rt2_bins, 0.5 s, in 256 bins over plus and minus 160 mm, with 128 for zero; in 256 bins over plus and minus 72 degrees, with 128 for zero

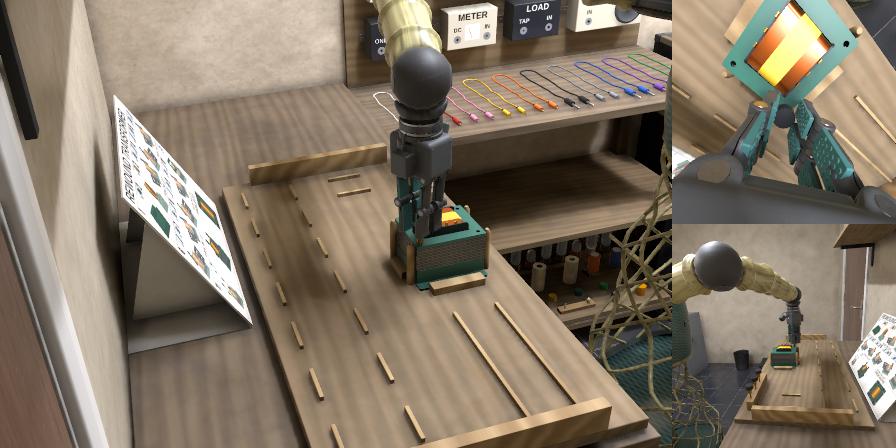R 756 -80 138, 0 0 -100, -20 98 0, 22. Camera 1353 739 728, -41 -76 -51, -86 50 -5

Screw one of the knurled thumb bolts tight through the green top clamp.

0 127 128 127 128 128 34 227
